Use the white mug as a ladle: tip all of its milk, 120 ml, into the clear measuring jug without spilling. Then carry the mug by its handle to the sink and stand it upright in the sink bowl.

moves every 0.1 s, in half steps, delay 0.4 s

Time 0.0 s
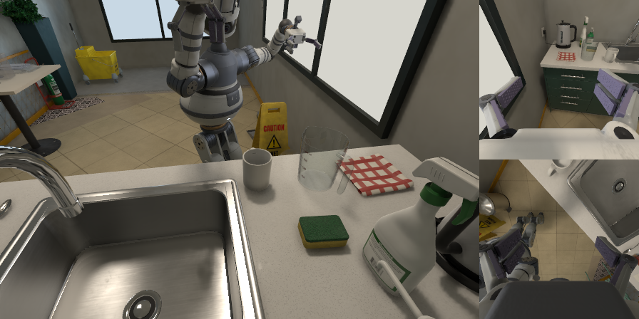C537 R477530408500600500441500419120e468508466 L574557530528524407404500471120e543585634

hold
R500502500
R502508498502498502500
R503518494508496503500
R507532489513494504500e492504475
R510544484517492504500e487504467
R514554486521490505500e486508460
R514562486525488505500e485512452
R520574485527484506500e486518443
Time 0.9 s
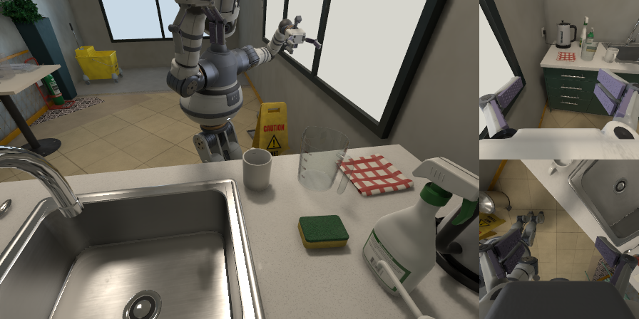C537 R477533407499600503443502418120e468508463 L574557531528524407404500471120e543585634

R521574489527480504500e482520442
R523574493527476502500e477524439
R526576496526474498500e474530433
R528568498522474495500e469530438
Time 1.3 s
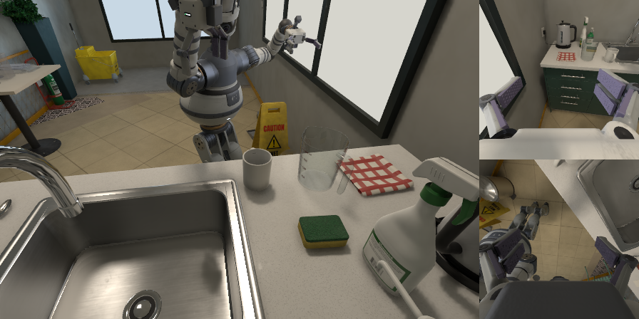C537 R480543405495598516448511415120e466510456 L574557531528524407404500471120e543585634

R530566500519472491500e466538434
R533554501516472488500e461542439
R533546501512476482500e461544441
R532532500507478477500e456544448
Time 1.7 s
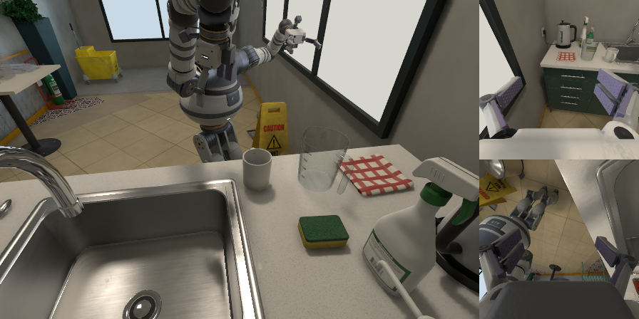C537 R485560403488593535464529411120e460517440 L574557531528524407404500471120e543585634

R530522496504482473500e457548450
R525508490500486470500e449548455
R520502487498492468500e448550459
R516492482495496466500e449546467
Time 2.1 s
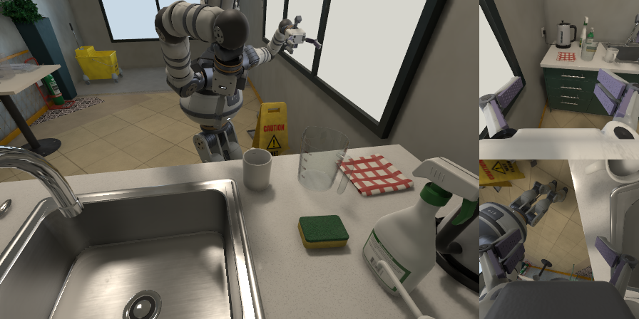C537 R491570403487590542481539410120e455523431 L574557530528524407404500471120e543585634

R509486477493502467500e453544470
R502478473493504467500e451540479
R496476474492508471500e455538482
R492476475492508475500e462534487
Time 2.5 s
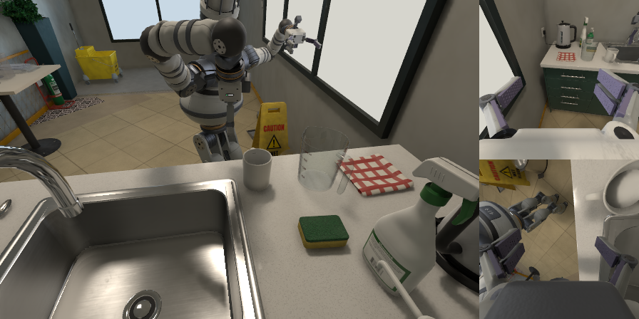C537 R497573401503591541500541409120e443535420 L574557531528524407404500471120e543585634

R490480475495510477500e468532490 Le502500500
R491482477495508480500e475526493
R492486483496508486500e481518497
R494494489497504492500e490512497
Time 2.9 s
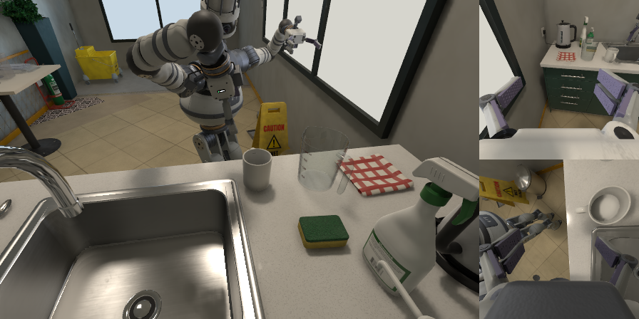C537 R497569396525590535505535407120e434543416 L574557531528524407404500471120e543586634

R497494494
hold
R500502500
R500502500500502500500
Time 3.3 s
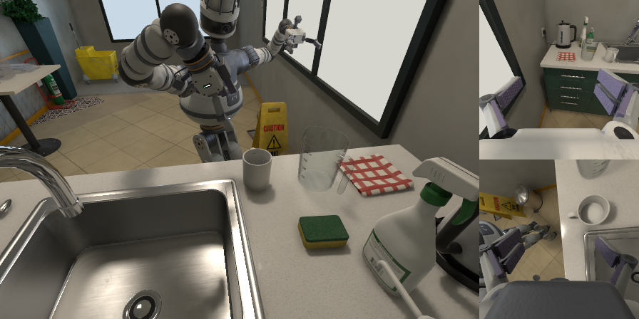C537 R495566392537588531504532405120e431547415 L574557530528524407404500471120e543586634

hold
R500500500500500498460
R501506504493498495460
R499514506484498490460
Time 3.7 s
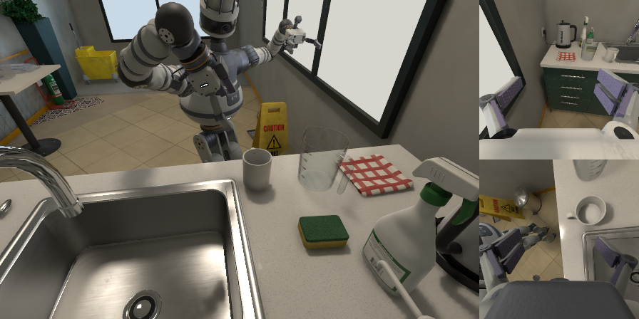C537 R494565391538587530505531405120e430547415 L574557530528524407404500471120e543585634

R497520505477496483500
R498526500473496480460
R500532500471494478460
R503538504468494476460
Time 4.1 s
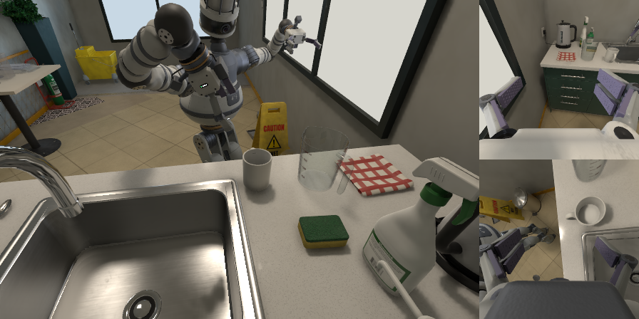C537 R495566391540587529505529405119e428548415 L574557530528524407404500471120e543585634

R505548507468494476460
R510556511470494476460
R512566514470494476460
R515572518471494478471
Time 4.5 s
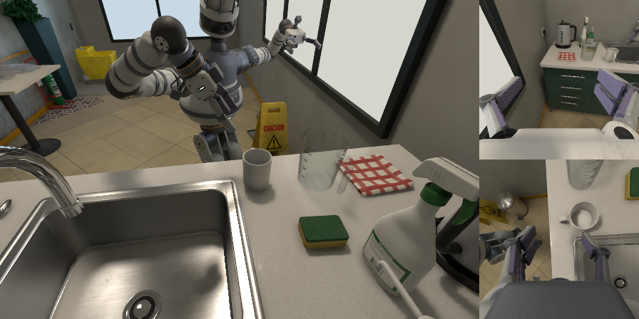C537 R494571392550585514510510401080e417557416 L574557530528524407404500471120e543585634

R517570522473496480500
R517564522475496483500e466556529
R514552516482496488500
R511536509491498491500
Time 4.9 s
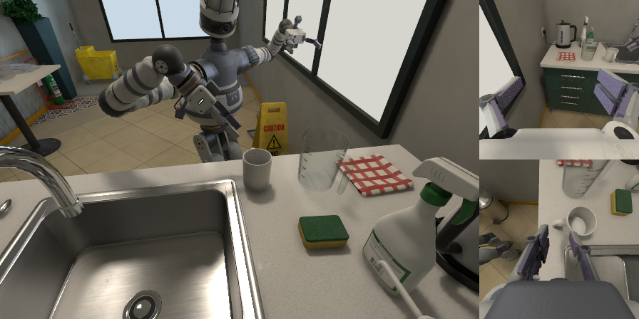C537 R496582394564577497513485402033e406573419 L574557530528524407404500471120e543585634

R506520503495498495500
R504510501
R502506500500500500500
R500502500
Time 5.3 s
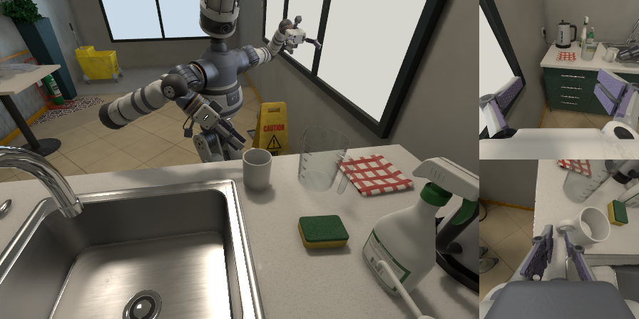C537 R500596398574566486513466407022e399586425 L574557531528524407404500471120e543585634

hold
hold
hold
R516512496500498500500
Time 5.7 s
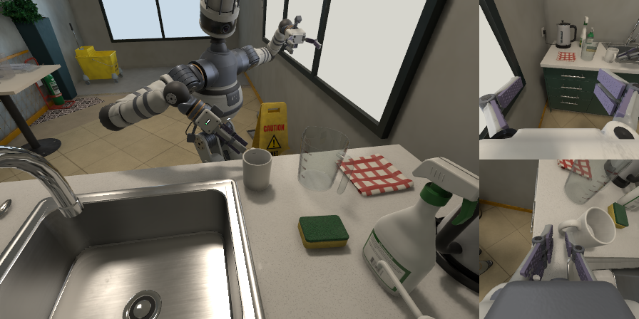C537 R501598398575565485513464408022e399586425 L574557531528524407404500471120e543585634

R529524492500496500500
R537532491
R535530493
R529526494
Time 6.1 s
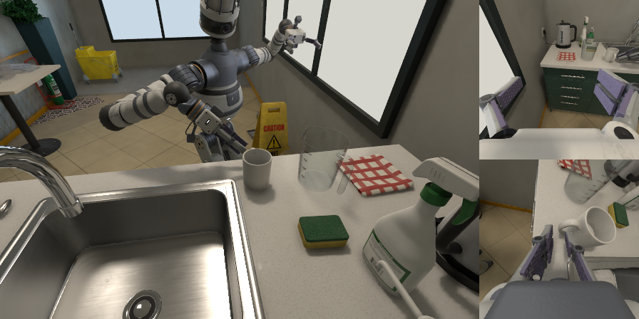C537 R502598398575565486513464408022e399586425 L574557531528524407404500471120e543585634

R522520495
R512512498
R504506499
hold
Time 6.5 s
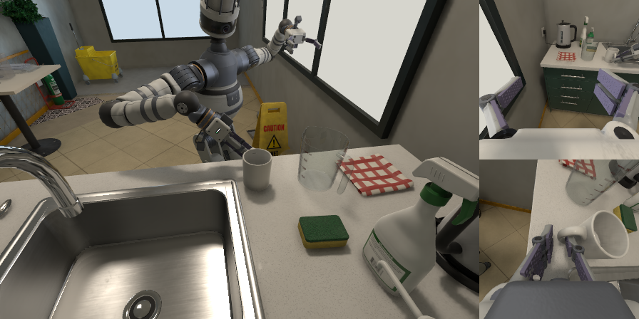C537 R508604397575565487515464408022e401582422 L574557531529524407404500471120e543585634

R500500500500500500478
hold
hold
hold
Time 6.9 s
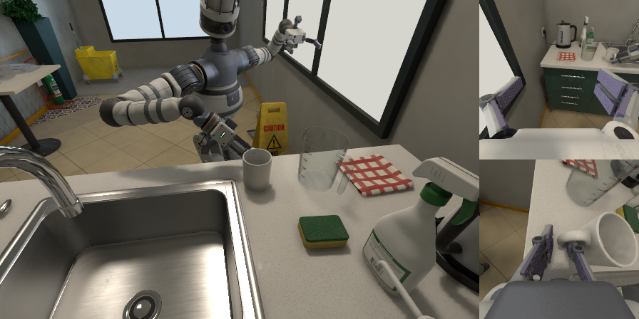C537 R511606396575565487514464408022e403580421 L574557531528524407404500471120e543585634

hold
hold
hold
hold
R500486498
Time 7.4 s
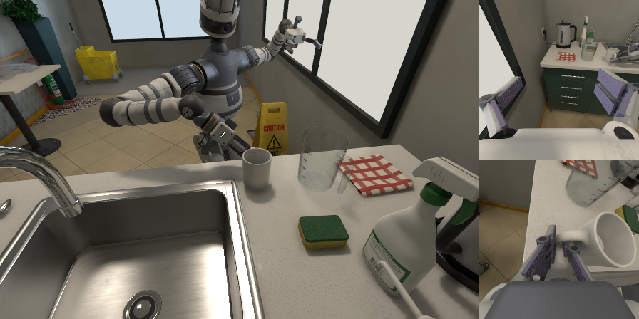C537 R511606396575565487514464408011e403580421 L574557530528524407404500471120e543585634

R502470498
R505448495
R509434493496502499500
R514420488498504498500
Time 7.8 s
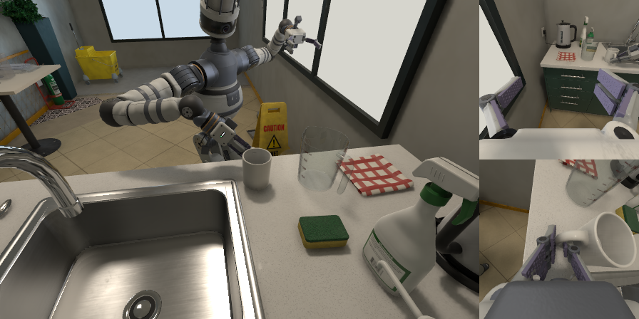C537 R511606396575565487515465408011e403580421 L574557530528524407404500471120e543586634

R524412481498504498500
R535408475498506498500
R547408473500510498500
R557412476499514496500
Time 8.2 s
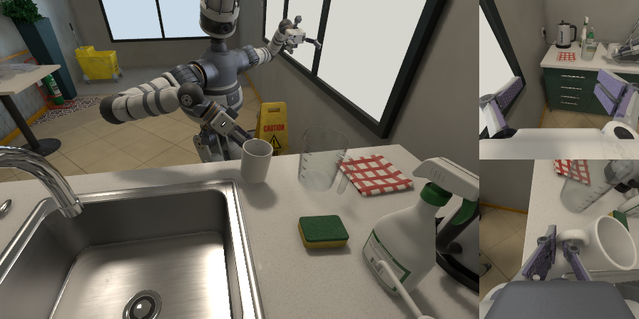C537 R512593394575565486513465407010e407575419 L574557530528524407404500471120e543586634

R564418479501516496500
R570422484501518494500
R578428493503520494500
R584434506505524493500
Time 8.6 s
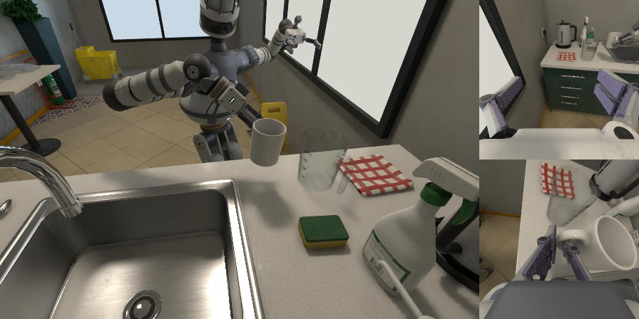C537 R521575389574565483508467406010e417561415 L574557530529524407404500471120e543585634

R586440520509526493500e581442513
R585448532511528490500
R587456542513528490500
R584464553513530490500
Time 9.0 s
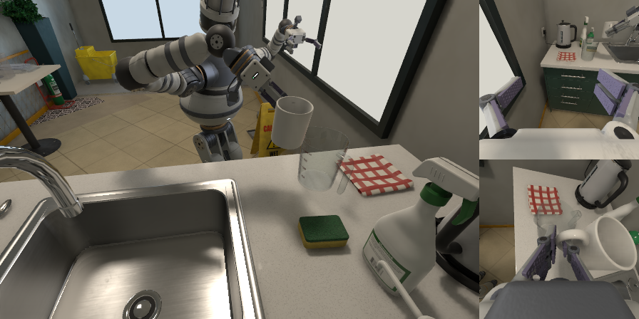C537 R537560388573564476493472404010e433545415 L574557530529524407404500471120e543585634

R583476559515530492500
R579490562517530492500
R575502560519528491500e576478538
R569514557521528491500
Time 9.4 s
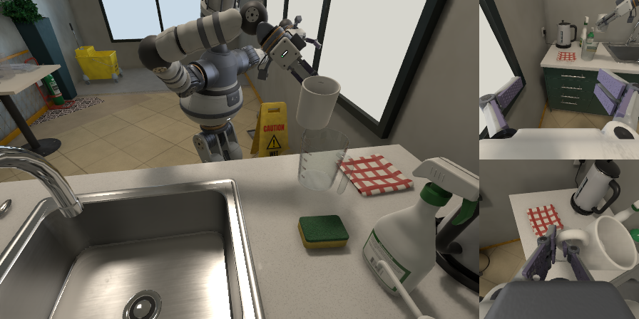C537 R555551396570564468473483405010e450534421 L574557530529524407404500471120e543586634

R564524552523526493500
R556534539523522493500
R546536524523518493500
R529530508521514491500
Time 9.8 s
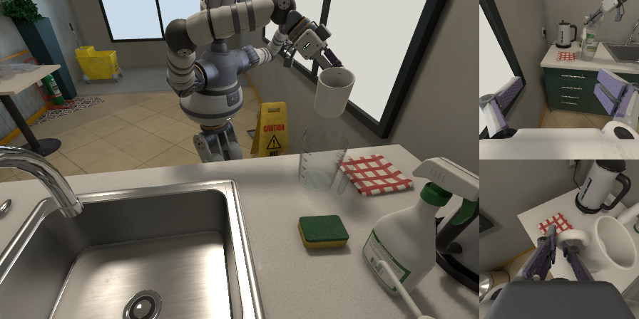C537 R570551409567565464453499412010e466528429 L574557530529524407404500471120e543586634

R516522498517510492500
R505510493511506494500
R499502492508502497500
R497498494504500497500
